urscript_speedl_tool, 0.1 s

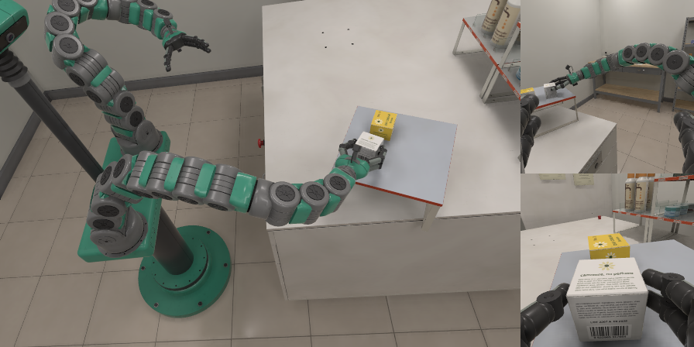R 209 831 702, 54 25 81, 83 0 -55, 66, tips 0 -42 146, 12 41 147, -12 41 147. L -339 676 1035, 50 7 -86, -87 9 -49, 126, tips 0 75 145, 12 -74 147, -12 -74 147. Camera 1053, -11 79 60, 99 13 0

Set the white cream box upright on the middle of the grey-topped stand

speedl(in_tool([0.014, 0.002, -0.102, -0.01, -0.39, -0.04]), a=5) # right
rq_move(81) # right
set_thumb([0.000, -0.044, 0.000]) # right
set_index([0.000, 0.038, 0.000]) # right
set_middle([0.000, 0.038, 0.000]) # right
speedl(in_tool([0.000, 0.000, 0.000, 0.00, 0.00, 0.00]), a=5) # left
rq_move(0) # left
set_thumb([0.000, 0.000, 0.000]) # left
set_index([0.000, 0.000, 0.000]) # left
set_middle([0.000, 0.000, 0.000]) # left
